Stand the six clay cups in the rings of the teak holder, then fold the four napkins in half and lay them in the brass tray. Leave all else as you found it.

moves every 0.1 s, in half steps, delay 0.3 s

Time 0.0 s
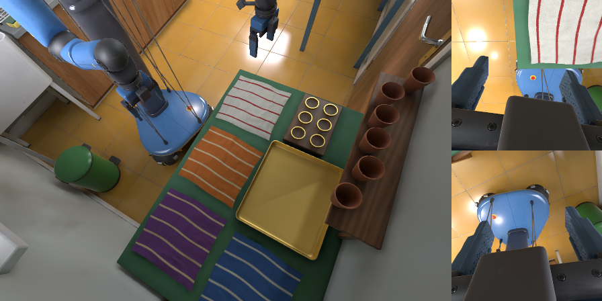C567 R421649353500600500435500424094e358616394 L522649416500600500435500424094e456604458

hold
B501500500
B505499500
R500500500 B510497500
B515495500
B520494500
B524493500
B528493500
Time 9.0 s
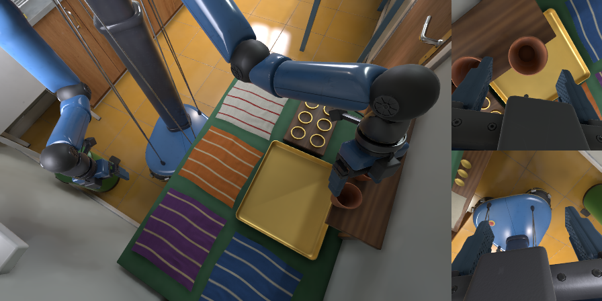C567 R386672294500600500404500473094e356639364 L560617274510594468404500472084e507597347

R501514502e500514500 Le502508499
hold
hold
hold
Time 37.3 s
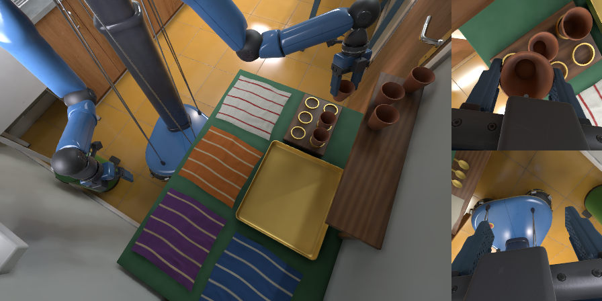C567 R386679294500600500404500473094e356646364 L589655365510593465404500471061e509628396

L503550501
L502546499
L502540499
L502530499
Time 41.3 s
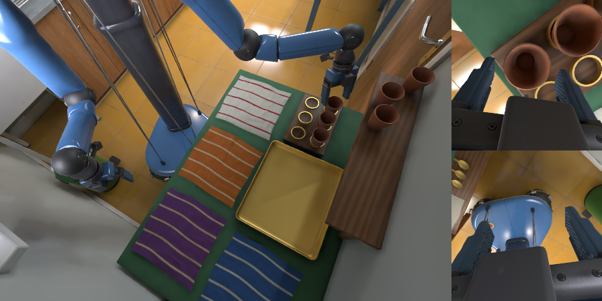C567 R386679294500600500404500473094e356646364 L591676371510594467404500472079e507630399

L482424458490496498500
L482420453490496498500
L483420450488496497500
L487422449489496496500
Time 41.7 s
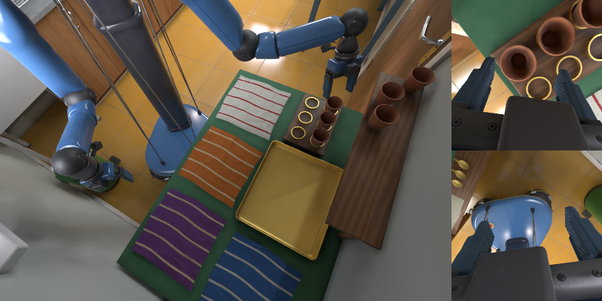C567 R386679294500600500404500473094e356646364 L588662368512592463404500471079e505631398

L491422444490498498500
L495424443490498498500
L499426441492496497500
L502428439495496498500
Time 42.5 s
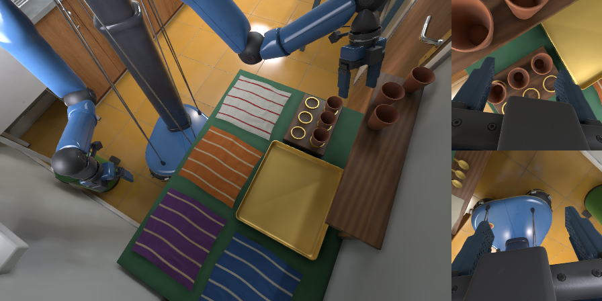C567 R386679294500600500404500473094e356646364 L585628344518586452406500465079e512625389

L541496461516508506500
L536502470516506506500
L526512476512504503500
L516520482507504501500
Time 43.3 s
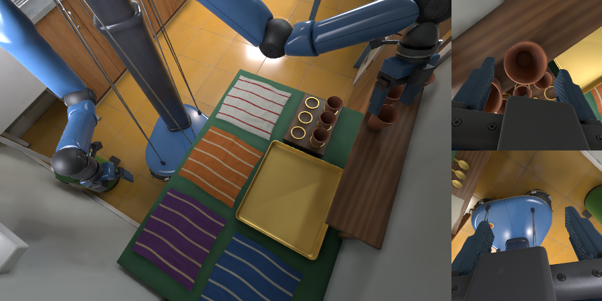C567 R386679294500600500404500473094e356646364 L597623326510593465404499472079e525605374

L503524492
L500516496
L499508498
L500502500
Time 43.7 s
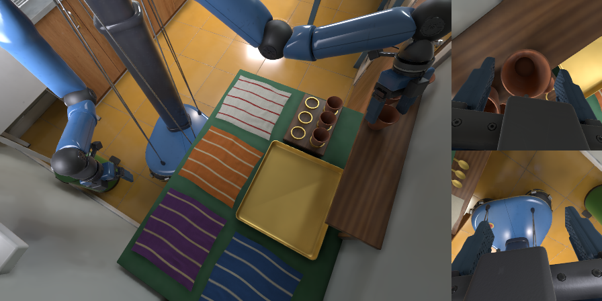C567 R386679294500600500404500473094e356646364 L597630323509594467404500472079e525606373

hold
hold
L500498500502500499495
hold
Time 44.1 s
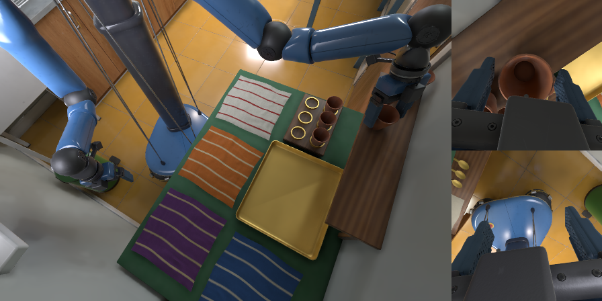C567 R386679294500600500404500473094e356646364 L597632323509594467404500472079e524606373

hold
L501500502500500500495
L501500502500500500495
L498500501500500500495
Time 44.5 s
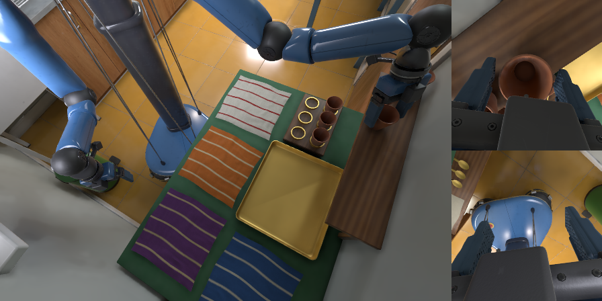C567 R386679294500600500404500473094e356646364 L598632322510594468404500472074e524606373

L498500501500500500495
L500500500500500500495
L500498500498500501495
L500498500498500501495
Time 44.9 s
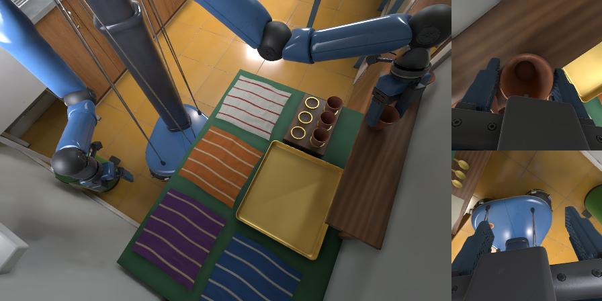C567 R386679294500600500404500473094e356646364 L597632323510594468404500472064e524606373

hold
hold
L500498500502500499495
hold
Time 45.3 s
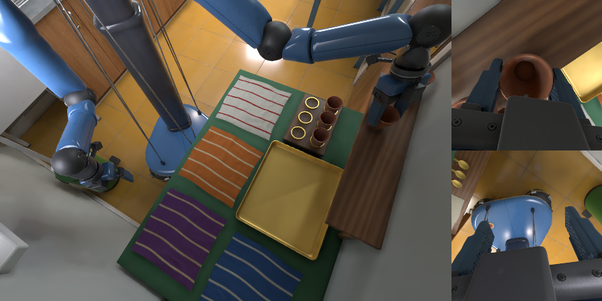C567 R386679294500600500404500473094e356646364 L598632323509594467404500472061e524606373

hold
hold
L496488502
L495478503
L491470504498498501500
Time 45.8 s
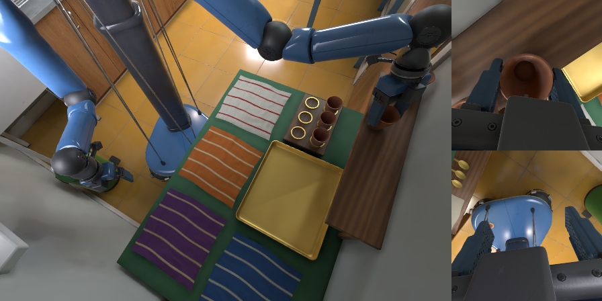C567 R386679294500600500404500473094e356646364 L598632323510594468404500472061e524606373

L482466509496498500500
L465476519489498496500
L446492526482498495500
L431504532480498496500
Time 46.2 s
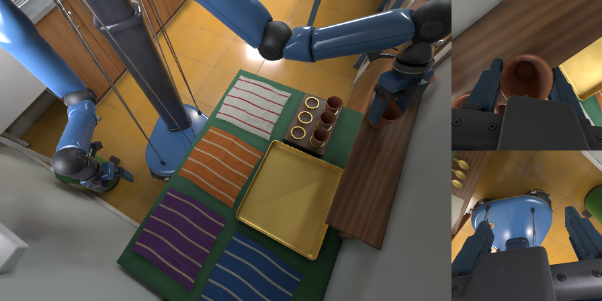C567 R386679294500600500404500473094e356646364 L597628323510594467404500471061e524606373

L422512537482498495500
L424530536488498497500
L429548533
L440564528504502503500
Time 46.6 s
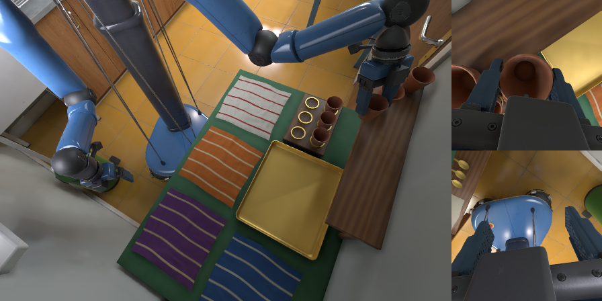C567 R386679294500600500404500473094e356646364 L586626328514589457405500469061e516618379

L448576525511502504500
L452582525513502505500
L454580524513504505500
L457574522513504505500
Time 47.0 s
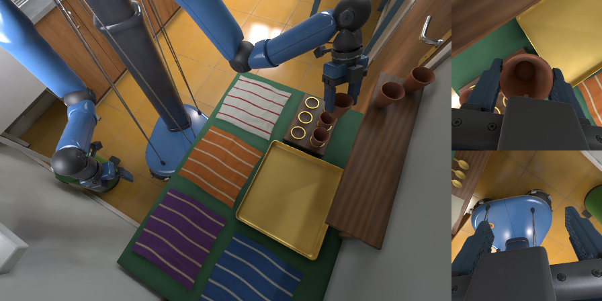C567 R386679294500600500404500473094e356646364 L570635336515587453405500469061e502632386

L461568521512502503500
L472562515508500503500
L482556509505500502500
L491552504
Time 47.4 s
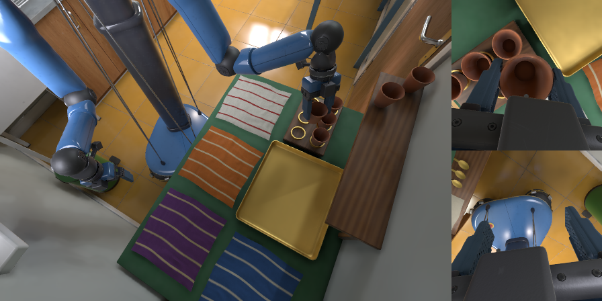C567 R386679294500600500404500473094e356646364 L560653341511592462404500471061e490638390

L496550502503500501500
L500544500
L502538499
L502528499
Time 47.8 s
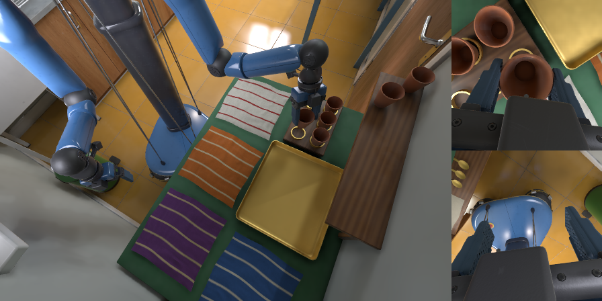C567 R386679294500600500404500473094e356646364 L556666343510594466404500471061e482641392

L500518500
L500508500
hold
hold
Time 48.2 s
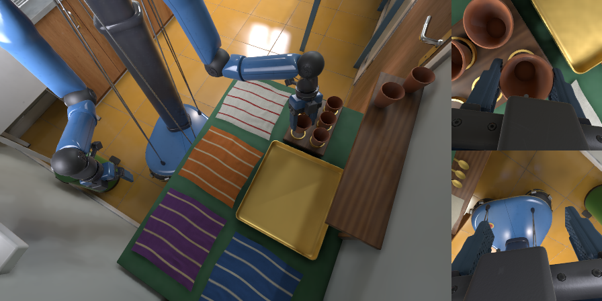C567 R386679294500600500404500473094e356646364 L556675343509594467404499471061e480642393

hold
L500502500
L501506502
L501510502500502500500
L501510502
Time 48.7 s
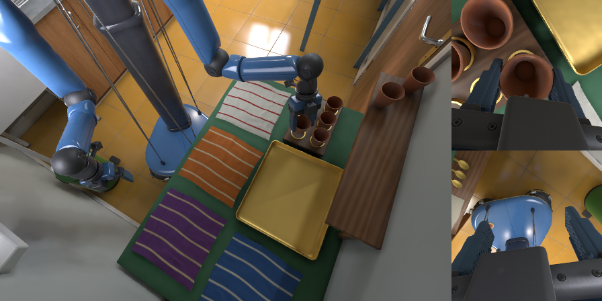C567 R386679294500600500404500473094e356646364 L556676343509594467404500471061e480642393

L501510502
L501510502
L500510500
L500510500
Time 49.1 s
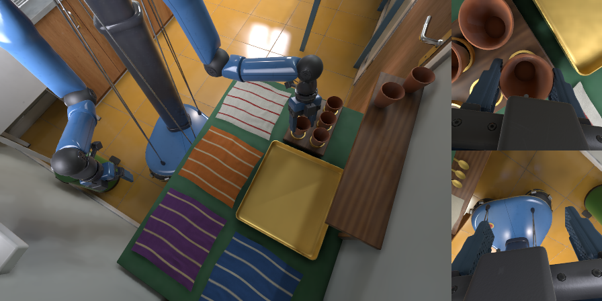C567 R386679294500600500404500473094e356646364 L556678343509594467404499472061e480642393

L498510501
L498510501
L500510500
L500510500
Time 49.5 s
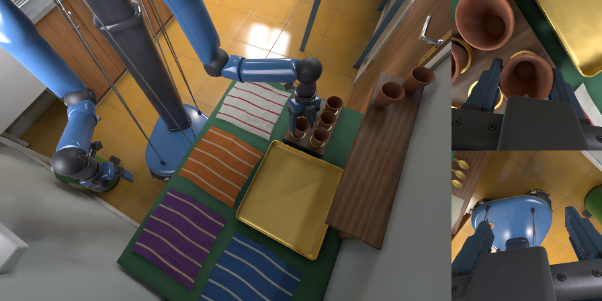C567 R386679294500600500404500473094e356646364 L557680343509594467404500472061e480642394

L500506500
hold
hold
L500500500499500498519
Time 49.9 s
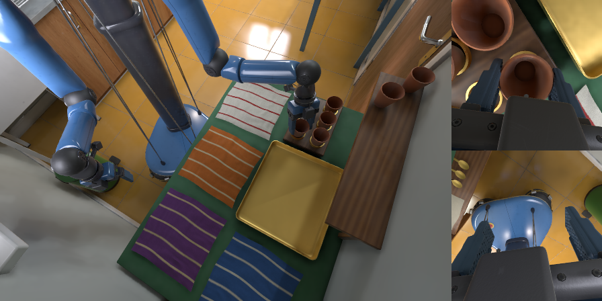C567 R386679294500600500404500473094e356646364 L557683343509594467404500472061e479643394

hold
L500498500500500500500
L500498500
hold
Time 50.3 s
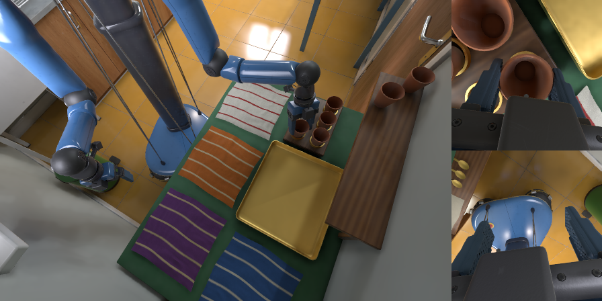C567 R386679294500600500404500473094e356646364 L557683343510594467404500472061e479643394

hold
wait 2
L498490505
L497478508
L497464512
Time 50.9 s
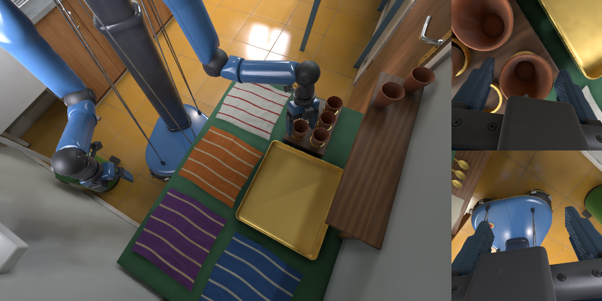C567 R386679294500600500404500473094e356646364 L557683343510594467404500472080e479643394

L496454515
L501450515
L509446514497500499500
L522438509493498499500
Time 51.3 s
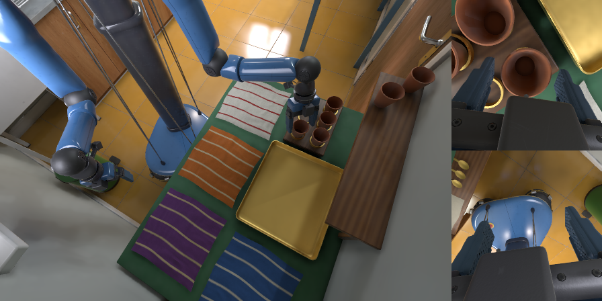C567 R386679294500600500404500473094e356646364 L556679345510594467404500472080e479643394

L534428506490498498500
L543422506489498496500
L545418507489496496500
L551418509489496496500
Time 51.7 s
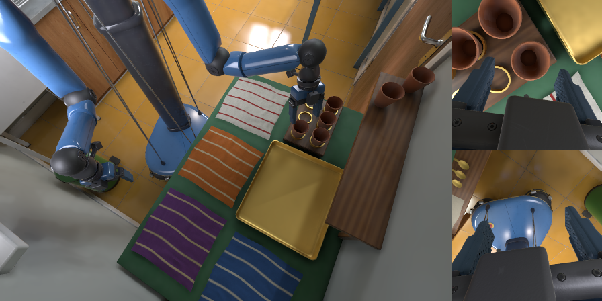C567 R386679294500600500404500473094e356646364 L558667347511593465404500471080e482642394

L555420509490496498500
L558424510490496498500
L560428514492496497500
L564430514494496496500
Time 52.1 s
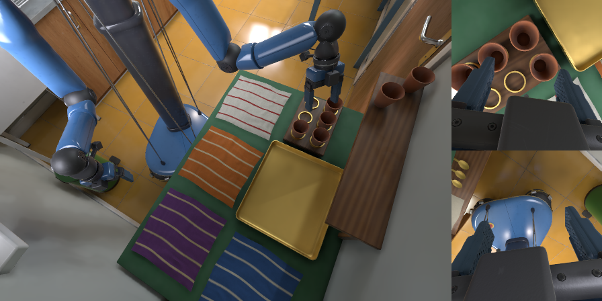C567 R386679294500600500404500473094e356646364 L568649349514589457405500469080e494637393

L566432513495496498500
L566438509
L565444502
L562460486507504501500
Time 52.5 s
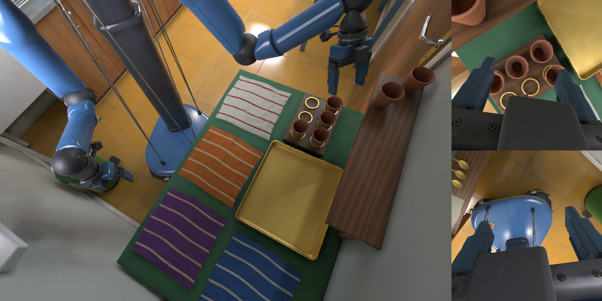C567 R386679294500600500404500473094e356646364 L582633352517586453406500466080e508629393

L556480474515506504500
L546494467518508505500
L536502470517508503500
L524514475512504503500
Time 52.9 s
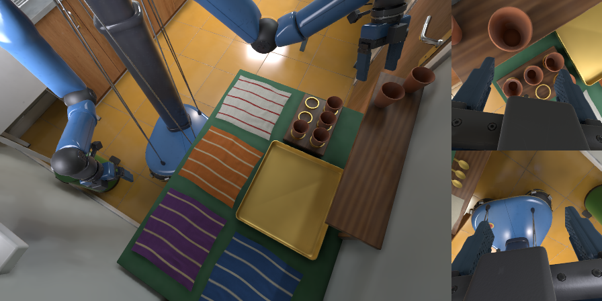C567 R386679294500600500404500473094e356646364 L596621352516587453406500466080e522616392

L516522482510502502500
L508526485
L505530487503500501500
L502534490503500501500
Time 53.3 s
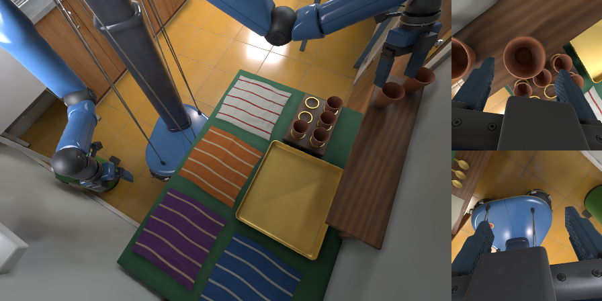C567 R386679294500600500404500473094e356646364 L605621345511592463404500471080e530604385

L502530490
L501524493502500499500
L502516495
L501508497
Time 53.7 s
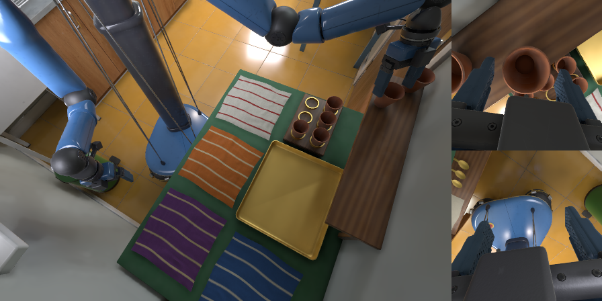C567 R386679294500600500404500473094e356646364 L606628343509594466404500472080e530604383

hold
hold
L500498500501500502495
hold
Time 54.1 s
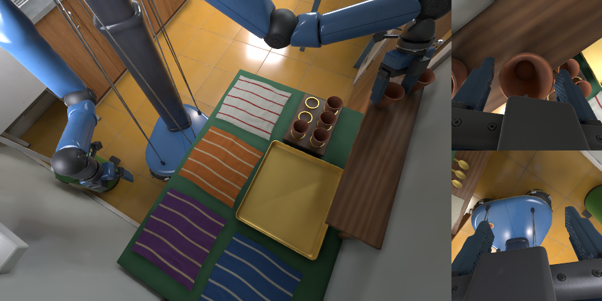C567 R386679294500600500404500473094e356646364 L606632341510594467404500472080e529604382

hold
L498500501500500500495
L498500501500500500495
L500500500500500500495
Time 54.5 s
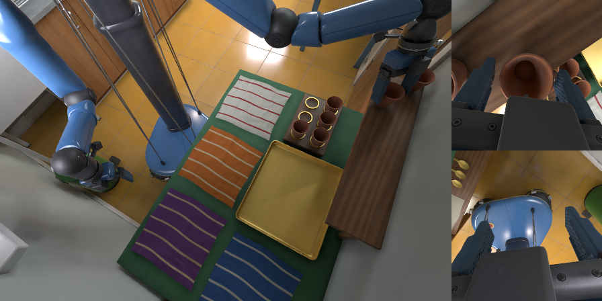C567 R386679294500600500404500473094e356646364 L607632341509594467404499472074e529604382

L500500500500500500495
L500498500499500498495
L498498501500500500495
L501500502500500500495
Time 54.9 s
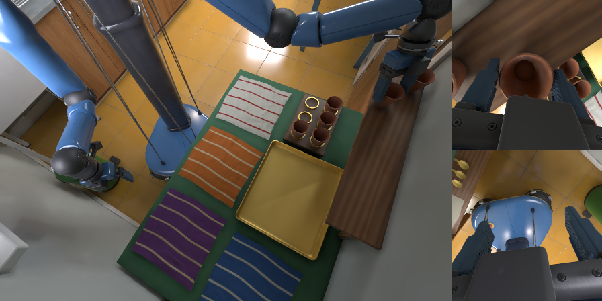C567 R386679294500600500404500473094e356646364 L606632341509594467404499472065e529604382

L500500500
L500500500500500500495
hold
hold
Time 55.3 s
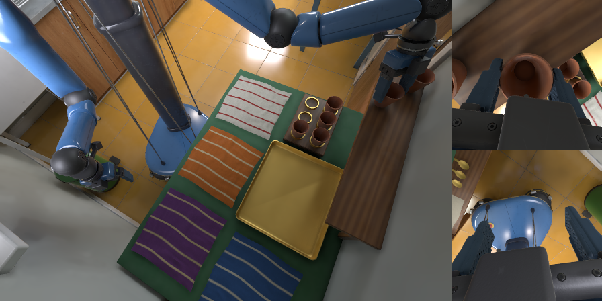C567 R386679294500600500404500473094e356646364 L606632341509594467404500472061e529604382

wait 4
L498490501
L496480502
L491470504499500498500
L484466508496498497500
L466476516490498498500
L447490523483498497500
